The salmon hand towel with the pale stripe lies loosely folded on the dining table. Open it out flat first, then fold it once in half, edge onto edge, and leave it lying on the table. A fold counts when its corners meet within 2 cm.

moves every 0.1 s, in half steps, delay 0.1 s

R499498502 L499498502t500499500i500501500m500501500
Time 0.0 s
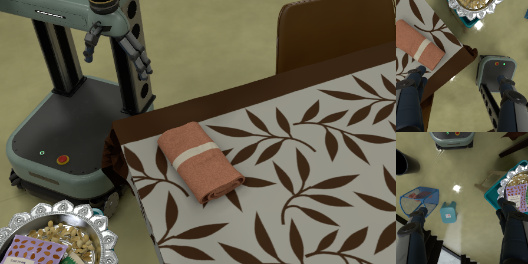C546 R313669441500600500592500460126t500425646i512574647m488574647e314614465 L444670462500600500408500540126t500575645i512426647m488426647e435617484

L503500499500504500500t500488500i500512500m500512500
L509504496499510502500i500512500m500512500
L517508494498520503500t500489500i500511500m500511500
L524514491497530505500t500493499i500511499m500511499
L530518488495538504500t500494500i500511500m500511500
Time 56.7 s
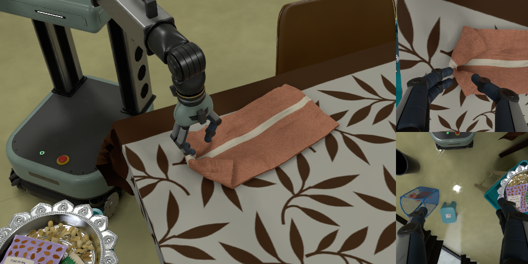C546 R313669441500600500592500460126t500425646i512574647m488574647e314614465 L491707436503600502586496551033t500526645i512476646m488476646e476645456

hold
hold
hold
hold
hold
L498502503501510503500
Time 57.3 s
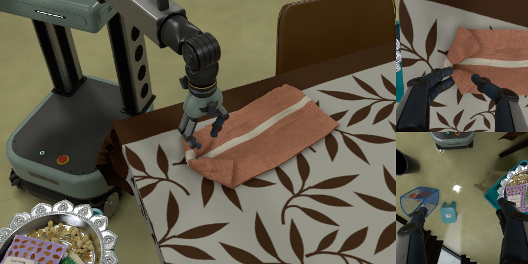C546 R313669441500600500592500460126t500425646i512574647m488574647e314614465 L493705437500600500586500551033t500526645i512476646m488476646e478645458

L498504508501520505500
L499508513500532507500
L497512517502540508500
L498514520501546510500
L498514520501548510500
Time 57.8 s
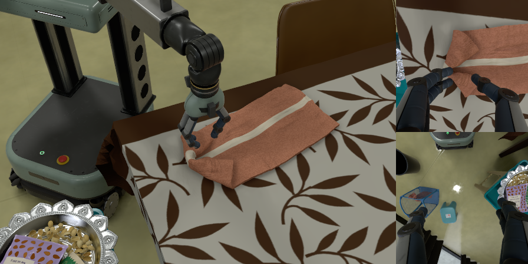C546 R313669441500600500592500460126t500425646i512574647m488574647e314614465 L493707439496600502594503535033t500526645i512476646m488476646e480647459

L498514520501548510500
L498514520500548512500
L498514520500546512500
L497514521500546512500
L498514520499546513500
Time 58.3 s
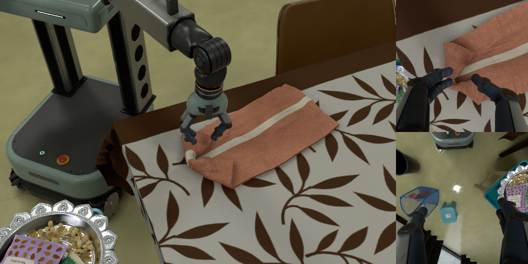C546 R313669441500600500592500460126t500425646i512574647m488574647e314614465 L492711443489599505599511501033t500526645i512476646m488476646e484650461

L498514520497548512500
L498514520496548514500
L498516520496544511500
L498522515497536510500
L498532511498524508500
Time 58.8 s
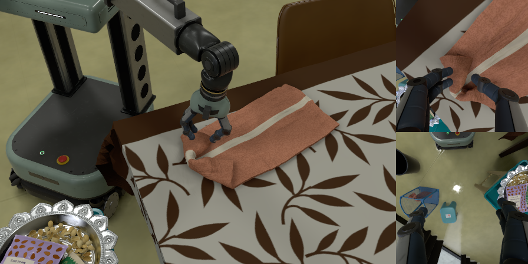C546 R313669441500600500592500460126t500425646i512574647m488574647e314614465 L492714447482598507593519469033t500526645i512476646m488476646e487654462

L499538506500514504500
L498538503
L497526501
L497512501
hold
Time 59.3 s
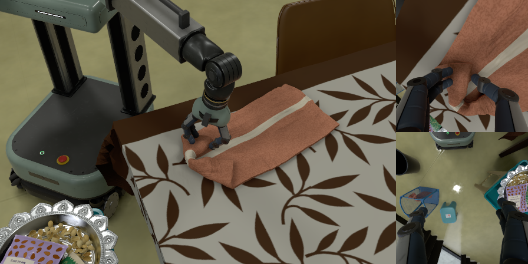C546 R313669441500600500592500460126t500425646i512574647m488574647e314614465 L492722448480598509589522461033t500526645i512476646m488476646e488660462

hold
Lt500499500i500501500m500501500
Lt500495499i500504499m500503499
Lt500489497i500509498m500508498
Lt500482494i500515496m500514496
Lt500480492i500516495m500516495
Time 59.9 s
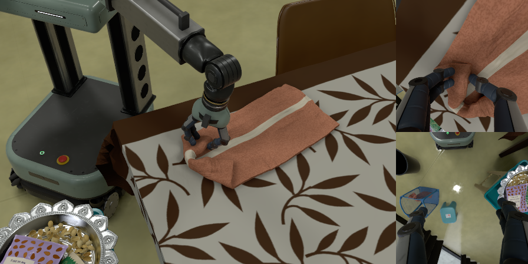C546 R313669441500600500592500460126t500425646i512574647m488574647e314614465 L492722448480598509589522461015t500516642i512484645m488483644e488660462

Lt500484494i500514496m500514496
Lt500490496i500510497m500511497
Lt500491497i500510497
Lt500490496m500510497
Lt500489496i500511497m500510497
Lt500488495i500511496m500511496
Li500512496m500512496
Lt500487494i500513495
Lm500513495
L497496501498498499500t500486493i500513494
L487484499499488495500t500485493i500514494m500513494
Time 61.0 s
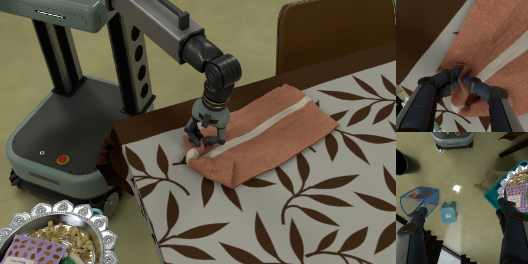C546 R313669441500600500592500460126t500425646i512574647m488574647e314614465 L492722448480598509589522461000t500507642i512492645m488491645e488660462

L474470496496476491500
L464460495496468486500
L462460494497462485500t500485492m500514494
L460470493499460481500
L462478494500458479500
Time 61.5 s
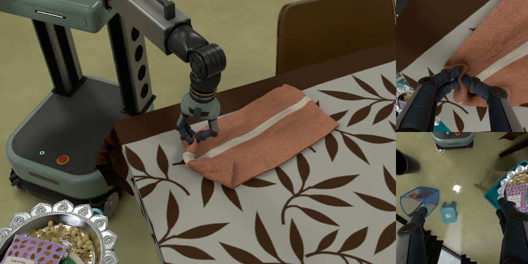C546 R313669441500600500592500460126t500425646i512574647m488574647e314614465 L486716447488599503597513481000t500507642i512492645m488491645e478654465

L462484494500456479500
L464488495500456479500
L464492495500456479500i500514494
L464494495500458479500
L462498494500458479500
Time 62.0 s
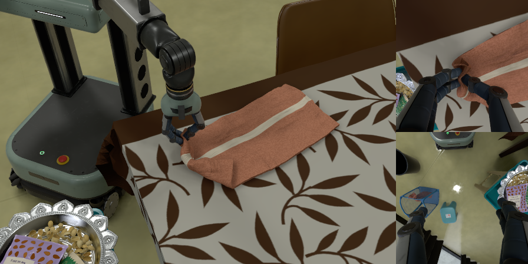C546 R313669441500600500592500460126t500425646i512574647m488574647e314614465 L479714446502600502599498512000t500507642i512493645m488491645e464652466

L462504494502458480500t500484492m500514494
L460514493505458480500
L461520491508458479500
L459526490509458480500i500514493m500515493
L461526491509460480500t500484491
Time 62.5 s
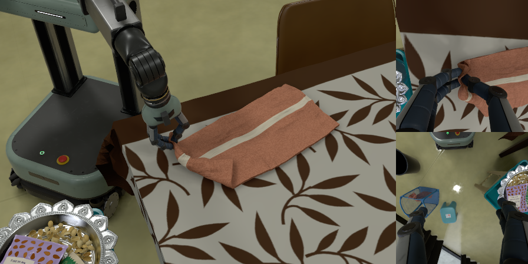C546 R313669441500600500592500460126t500425646i512574647m488574647e314614465 L471717444515598509590483540000t500507643i512493645m488491645e451655461

L465524493508464482500
L471520494505472484500
L481512496502482489500
hold
L496500500
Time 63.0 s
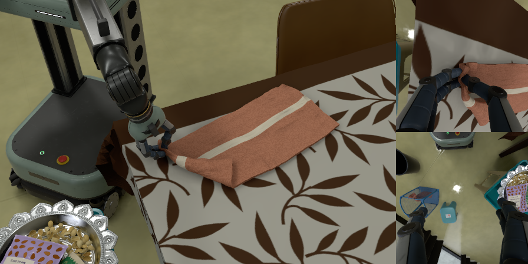C546 R313669441500600500592500460126t500425646i512574647m488574647e314614465 L466721443522596516579473556000t500507643i512493645m488491645e443660457

L497498501
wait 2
Lt500487493i500512495m500512495
Lt500499498i500500498m500501498
Lt500514502i500487501m500488501
Lt500519503i500483501m500484501
Lt500520503i500482502m500483502
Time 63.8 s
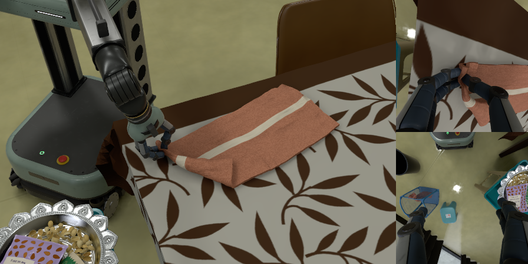C546 R313669441500600500592500460126t500425646i512574647m488574647e314614465 L466721443522596516578473556010t500513643i512487645m488486645e443660457

Lt500510501i500491501m500491501
Lt500503500m500497500
hold
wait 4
L499488502
L499470502
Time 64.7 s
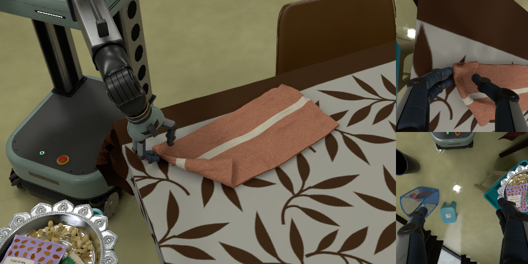C546 R313669441500600500592500460126t500425646i512574647m488574647e314614465 L466721443522596516578473556035t500527645i512474647m488475646e443660457

L503452499500498500500
L509440496497496501500
L525442489495488501500
L546454481489478503500
L565464473484470504500
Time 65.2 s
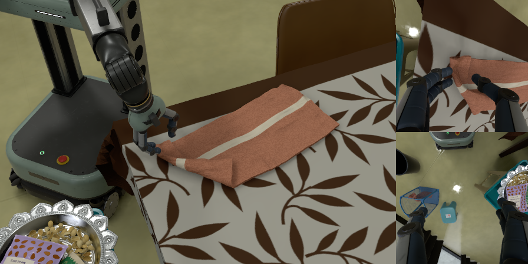C546 R313669441500600500592500460126t500425646i512574647m488574647e314614465 L469711442521597514575475561035t500527645i512474647m488475646e447651456

L575472470478464506500
L579474468477462507500
L582476467479462508500
L582476467479462508500
L582476467479462508500
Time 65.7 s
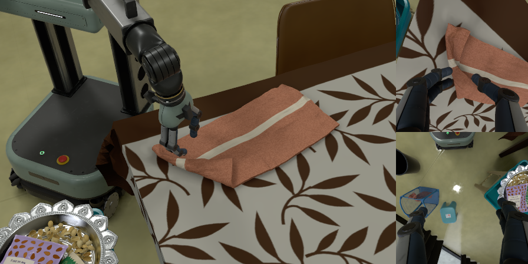C546 R313669441500600500592500460126t500425646i512574647m488574647e314614465 L485706434513599504557489581035t500527645i512474647m488475646e465646454

L577476468481464509500
L567478472483468509500
L554482479486474508500
L540486484490480506500
L527490490494486503500
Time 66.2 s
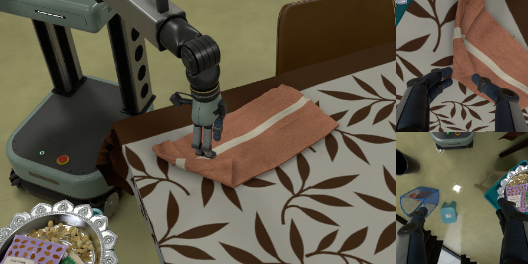C546 R313669441500600500592500460126t500425646i512574647m488574647e314614465 L499702429507600495538502592035t500527645i512474647m488475646e480642452

hold
hold
L500496500500500500500
hold
hold
L501508505495492501500
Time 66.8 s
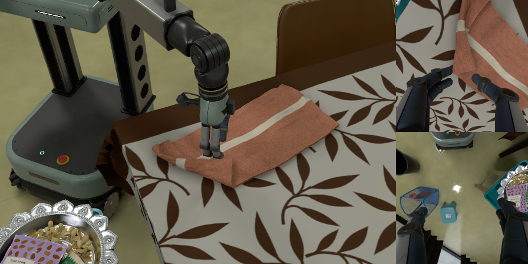C546 R313669441500600500592500460126t500425646i512574647m488574647e314614465 L501702428506600494535503593035t500527645i512474647m488475646e482642452

L503520511490482506500
L504534516484470507500
L505544519481464509500
L505548519479460513500
L507548520478460515500
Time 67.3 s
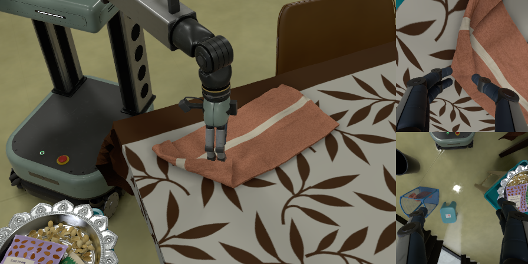C546 R313669441500600500592500460126t500425646i512574647m488574647e314614465 L502709430503599484516515598035t500527645i512474647m488475646e484649460

L504550516481468512500
L502550513488478509500
L500550507
L501542503497494501500
L499528502
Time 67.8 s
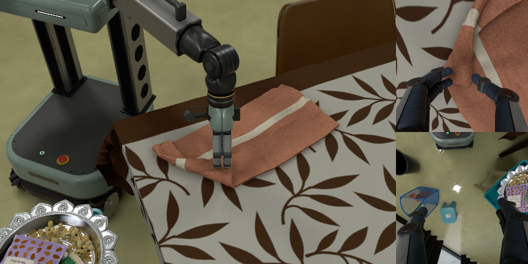C546 R313669441500600500592500460126t500425646i512574647m488574647e314614465 L503720432500597476500524597035t500527645i512474647m488475646e486658466

hold
hold
L497500501
hold
hold
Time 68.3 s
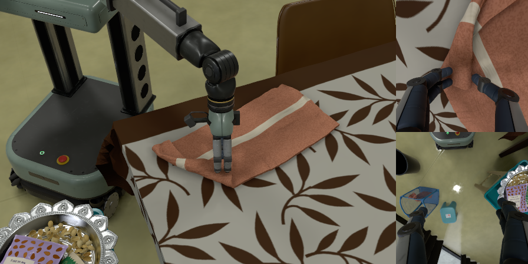C546 R313669441500600500592500460126t500425646i512574647m488574647e314614465 L503722432500597476499524597035t500527645i512474647m488475646e486660466

Lt500495500i500505500m500505500
hold
Li500505500
Lt500495500i500505500m500505500
Li500505500m500505500
Lt500495500i500506500
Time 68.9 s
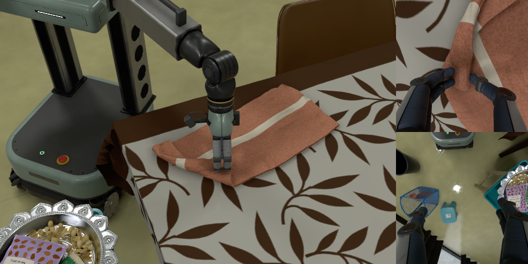C546 R313669441500600500592500460126t500425646i512574647m488574647e314614465 L502722432500597476499524597023t500520645i512480647m488481647e486660466

Lt500495500i500506500m500505500
Lt500495500i500506500m500505500
Lt500495500i500506500m500505500
Lt500495500i500506499m500505500
Lt500495500i500507499m500505500
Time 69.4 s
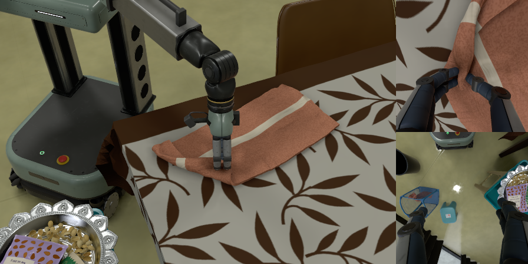C546 R313669441500600500592500460126t500425646i512574647m488574647e314614465 L502722432500597476499524597010t500514646i512488647m488487647e486660466

Lt500495500m500506500
Lt500494500i500506500m500506500
Lt500498499i500507499m500507499
Li500508499m500508499
Li500505498m500508498
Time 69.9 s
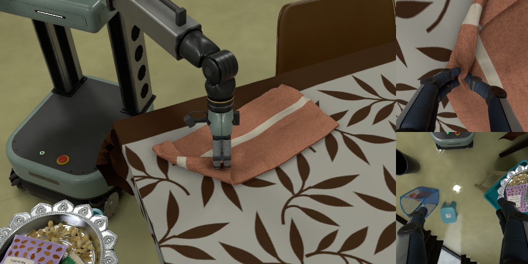C546 R313669441500600500592500460126t500425646i512574647m488574647e314614465 L502722432500597476499524597005t500514647i512491648m488491648e486660466

Lm500508498
Lt500491497i500508497m500506497
Lt500482493i500515494m500513494
Lt500474487i500521490m500519490
Lt500474486i500522489m500520490
hold
Lm500520490
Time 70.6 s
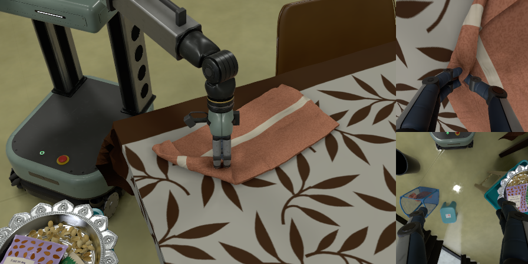C546 R313669441500600500592500460126t500425646i512574647m488574647e314614465 L502722432500597476499524597000t500511646i512493648m488494647e486660466

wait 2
L493484491505510499500
L488472481512522500500
L481464473517532498500
L480462470518536497500
L479468469515538490500
L477476468511540485500
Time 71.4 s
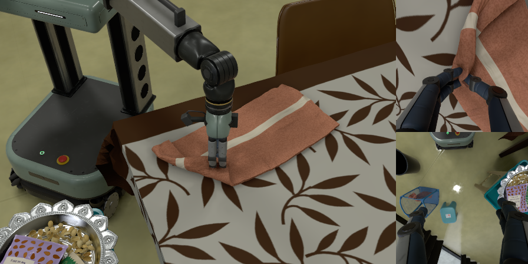C546 R313669441500600500592500460126t500425646i512574647m488574647e314614465 L500717428498599485517515597000t500511646i512494648m488495647e485654456

L478482471507540481500
L477486472505540480500
L478490473508540479500
L478492471508540479500
L478498471508542479500
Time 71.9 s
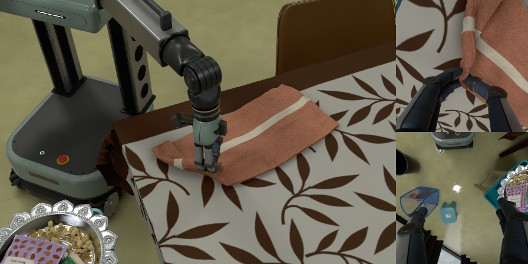C546 R313669441500600500592500460126t500425646i512574647m488574647e314614465 L496714422508599490545506589000t500511646i512494648m488495647e476652449

L476504470508542479500
L475514471508540479500
L474520469508540479500
L474526469508540479500
L474526469508538479500
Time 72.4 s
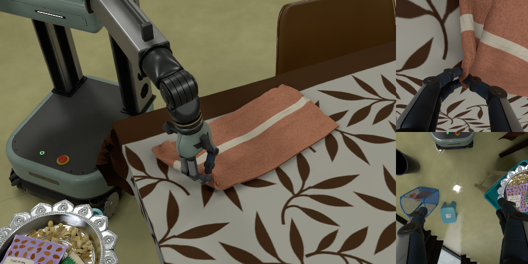C546 R313669441500600500592500460126t500425646i512574647m488574647e314614465 L491716416520598491569492572000t500511646i512494648m488496647e466656443

L478524473508534482500
L483520478506528485500
L489512487
hold
hold
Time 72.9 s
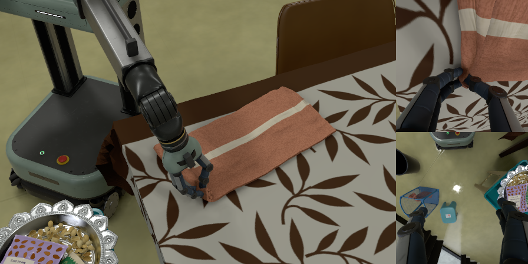C546 R313669441500600500592500460126t500425646i512574647m488574647e314614465 L488721411528595491580481556000t500510645i512494648m488496647e460661439

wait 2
Lt500480489i500517491m500514492
Lt500493495i500503496m500501497
Lt500509499i500487498m500485499
Lt500515500i500483499m500482500
Lt500517501i500481500m500480501
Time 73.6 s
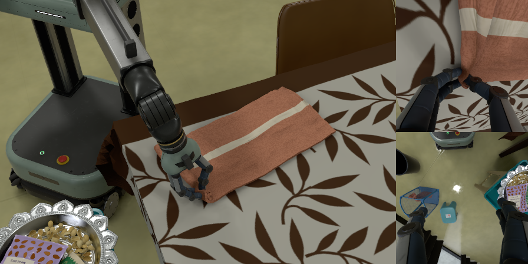C546 R313669441500600500592500460126t500425646i512574647m488574647e314614465 L488721411529595491581481556008t500514644i512488646m488489645e460661439

Lt500510501i500489500m500488501
Lt500503500i500496500m500496500
hold
Lt500499500m500501500
hold
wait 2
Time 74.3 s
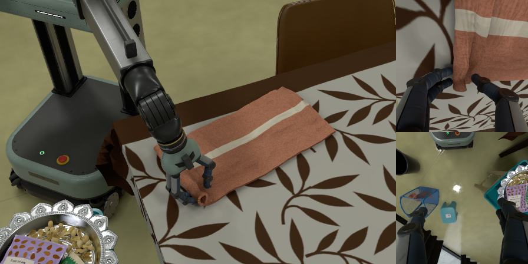C546 R313669441500600500592500460126t500425646i512574647m488574647e314614465 L488721411529595491581481556033t500526645i512475646m488475646e460661439

L499486502
L499468502
L499448506502500501500
L497434517501500505500
L494434538505502515500
L489440566510502527500
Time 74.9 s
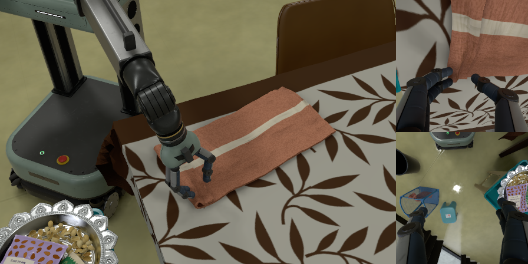C546 R313669441500600500592500460126t500425646i512574647m488574647e314614465 L488713412527596491581482556033t500526645i512475646m488475646e461652441

L487450581512502535500
L485458584512502535500
L488468572510502531500
L490476557506502525500
L494482538506500517500
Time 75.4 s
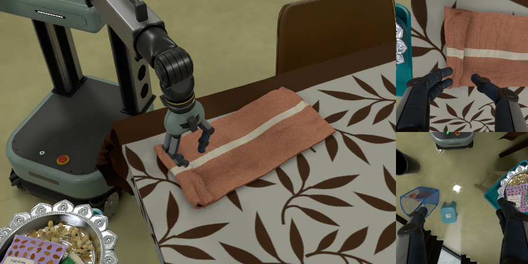C546 R313669441500600500592500460126t500425646i512574647m488574647e314614465 L485705428506600498584496554033t500526645i512475646m488475646e469644451

L495490520504500509500
hold
hold
hold
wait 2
L495516497500502500500
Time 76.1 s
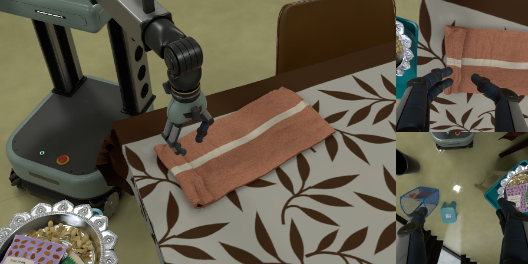C546 R313669441500600500592500460126t500425646i512574647m488574647e314614465 L484703431500600500584500554033t500526645i512475646m488475646e471643453

L492536493
L488558488500504500500
L486570487500506500500
L488570488
L492564493
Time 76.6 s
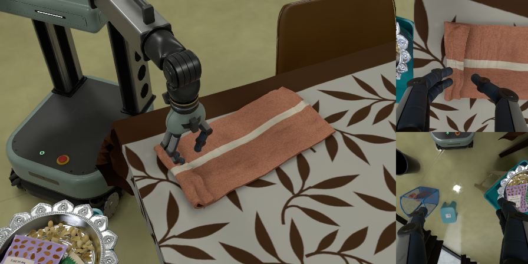C546 R313669441500600500592500460126t500425646i512574647m488574647e314614465 L483713429500600500586500551033t500526645i512475646m488475646e470653451

L495554497
L497544501
L497528501
hold
hold
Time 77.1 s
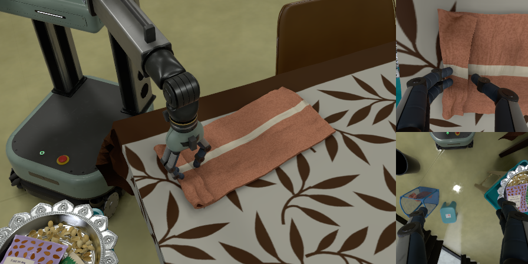C546 R313669441500600500592500460126t500425646i512574647m488574647e314614465 L482723429500600500586500551033t500526645i512475646m488477646e469660450

hold
Lm500498501
Li500500501
hold
L499504502m500497501
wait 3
Lt500496500i500505500m500504501
hold
Lt500496500i500505500m500504500
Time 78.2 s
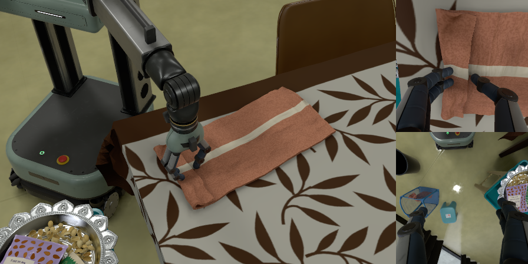C546 R313669441500600500592500460126t500425646i512574647m488574647e314614465 L482723429499600500586501551028t500523645i512477647m488479647e469660450

Lt500496500i500505500m500505500
Lt500496500i500505500m500506500
Lt500496500i500505500
Lt500496500i500505500m500505500
Lt500495500i500506500m500506500
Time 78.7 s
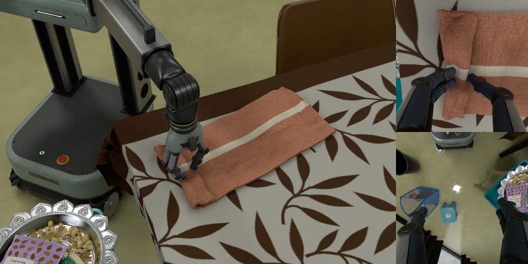C546 R313669441500600500592500460126t500425646i512574647m488574647e314614465 L482723428499600500586501551020t500518645i512481647m488483647e469660450

Lt500495500i500506500m500506500
Lt500495500i500506500m500507500
L501504503501500498500t500494500i500506499m500507499
Li500507499m500502499
Lt500494499
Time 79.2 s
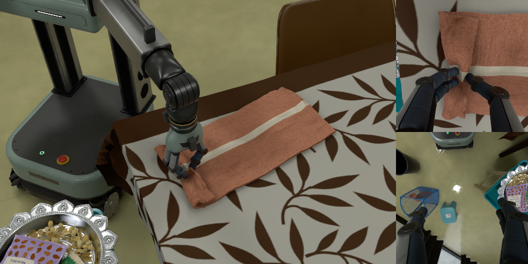C546 R313669441500600500592500460126t500425646i512574647m488574647e314614465 L482723429500600500586500551009t500513646i512487647m488487647e469660450

Li500506500
Lt500498499i500506500
Lt500494498i500504499m500504499
Lt500485493i500511495m500511496
L502506501t500477488i500516491m500516493
Lt500476487i500518491m500517492
Lt500478488
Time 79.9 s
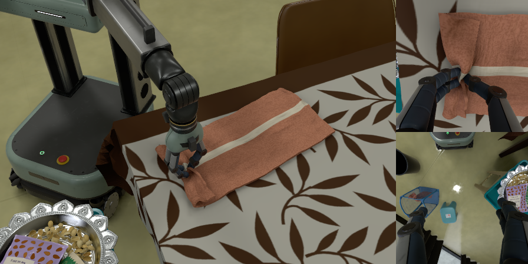C546 R313669441500600500592500460126t500425646i512574647m488574647e314614465 L482723429500600500586500551001t500509645i512491646m488490645e469660450

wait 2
L492486498505500491500
L485470494511500481500
L477456489516500472500
L474450485519500467500
L472458484521500464500
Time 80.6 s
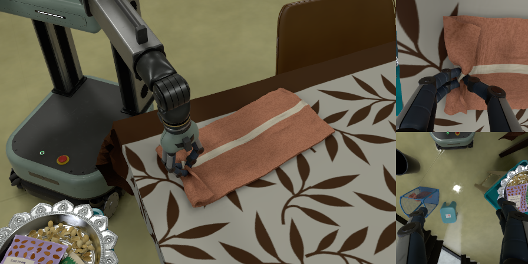C546 R313669441500600500592500460126t500425646i512574647m488574647e314614465 L480719427510599506586488550000t500507644i512492646m488491645e460656445

L470470485522500462500
L468480484521500461500m500514494
L468486484521500461500
L467494481520500463500
L465502480516500465500
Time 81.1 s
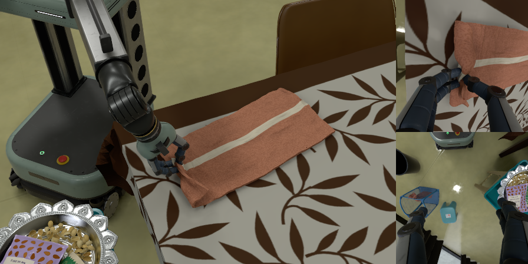C546 R313669441500600500592500460126t500425646i512574647m488574647e314614465 L475714424536591521578459546000t500507644i512492645m488492645e443657435

L463514480507500472500
L461522479499498478500
L463524483495498485500
L468524484494500490500
L480514491
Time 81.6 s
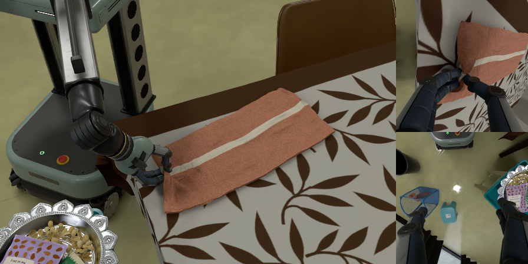C546 R313669441500600500592500460126t500425646i512574647m488574647e314614465 L468718420551583524570444546000t500507644i512492645m488492645e430665430

L489506496498500496500i500515493
hold
hold
hold
hold
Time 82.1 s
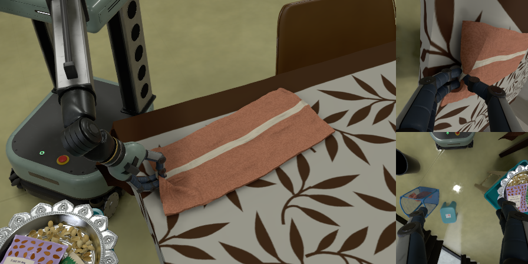C546 R313669441500600500592500460126t500425646i512574647m488574647e314614465 L466719419553582523568443546000t500507644i512492645m488492645e428666430

hold
hold
L502498501
hold
hold
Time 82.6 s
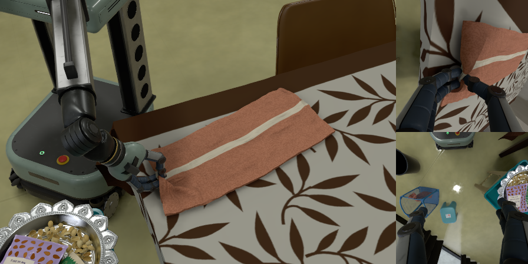C546 R313669441500600500592500460126t500425646i512574647m488574647e314614465 L466719419553582523568443546000t500507644i512492645m488492645e428666430

hold
hold
hold
hold
hold
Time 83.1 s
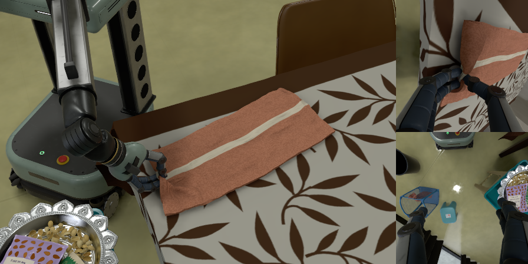C546 R313669441500600500592500460126t500425646i512574647m488574647e314614465 L466719419553582523568443546000t500507644i512492645m488492645e429666430

Lt500481489
Lt500489493i500508496m500507497
Lt500505499i500494500m500494501
Lt500517501i500484501m500485502
Lt500519502i500482502m500483502
hold
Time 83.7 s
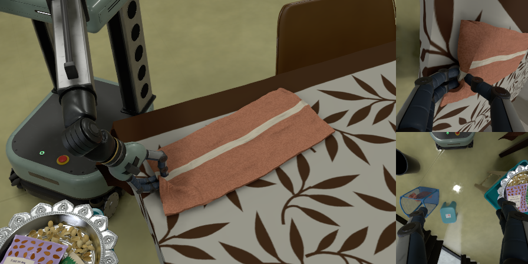C546 R313669441500600500592500460126t500425646i512574647m488574647e314614465 L466719419553582523568443546023t500520645i512481646m488481646e429666430

Lt500506500i500494500m500494500
Lt500501500i500499500m500499500
hold
hold
hold
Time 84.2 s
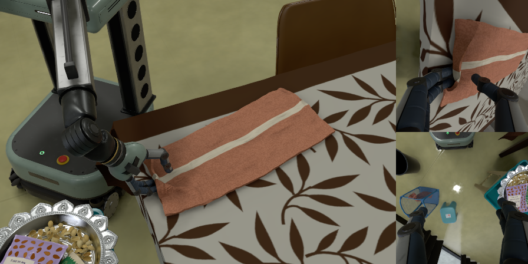C546 R313669441500600500592500460126t500425646i512574647m488574647e314614465 L466719419553582523568443546033t500526646i512475646m488476646e429666430

hold
L499494502
L499478502
L497458501
L497442501497500505500
